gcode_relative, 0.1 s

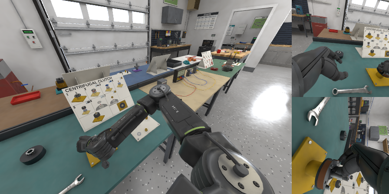R 509 -39 91, 65 -33 -68, 46 89 1, 7, tips 13 25 104, 13 52 106, 5 37 58, -8 34 52, -17 32 46. L 432 233 203, 20 -72 -67, -97 -26 -1, 18, tips 13 -18 105, 12 -61 106, 5 -37 62, -8 -33 55, -18 -33 50. Base. Camera 120 -57 545, 63 -56 -54, -66 -75 0

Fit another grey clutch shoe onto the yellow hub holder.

T1 G91 G1 X0.8 Y1.0 Z-0.8 A0.0 B0.0 C0.0 S0.0
T1 M100 (thumb) -1.0 -8.0 2.0
T1 M100 (index) -1.0 8.0 2.0
T1 M100 (little) 1.0 0.0 -1.0
